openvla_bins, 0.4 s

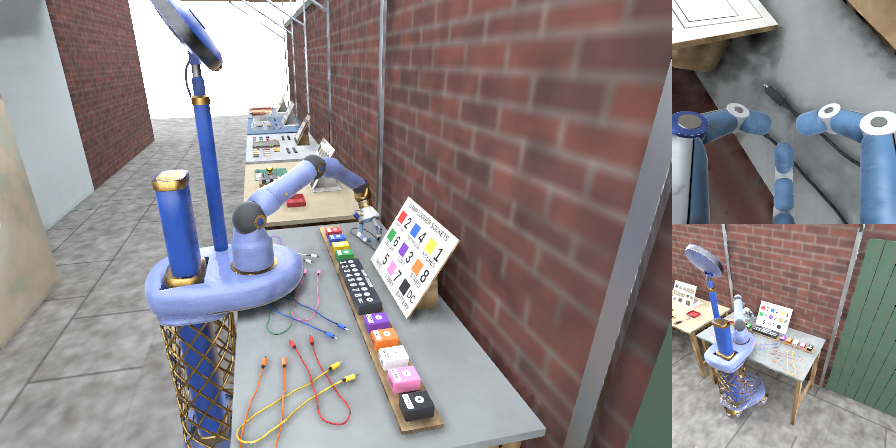R 169 72 1730, 25 95 -16, -33 24 91, 25, tips 0 -21 133, 18 10 132, -17 10 132. Base. Camera 1618, -2 -92 -38

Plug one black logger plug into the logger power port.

140 160 118 128 131 129 45 128 128 128 128 128 128 128 128 128 128 128 128
